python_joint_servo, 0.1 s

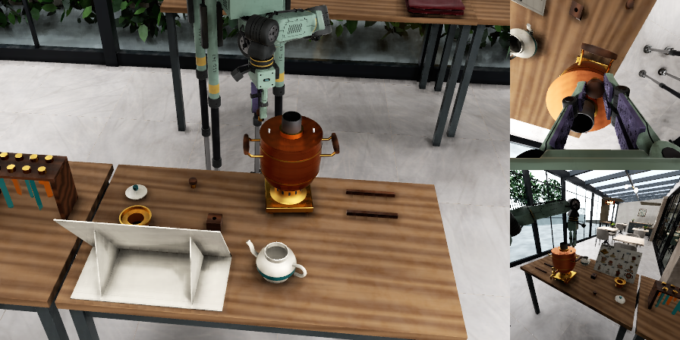R joints -23 121 82 71 -118 -106 -143, 748 -168 354, 0 0 -100, -100 1 0, 26. Torso joints 617. Base. Camera 2011 -619 1243, -73 25 -64, 32 95 0
arm.servo_j([-0.406, 2.104, 1.427, 1.237, -2.053, -1.857, -2.499])
arm.gripper.move(0.026)
torso.move(0.617)
base.move(0.000, 0.000, 0.000)

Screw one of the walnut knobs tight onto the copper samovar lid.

arm.servo_j([-0.447, 2.108, 1.424, 1.234, -2.046, -1.861, -2.543])
arm.gripper.move(0.016)
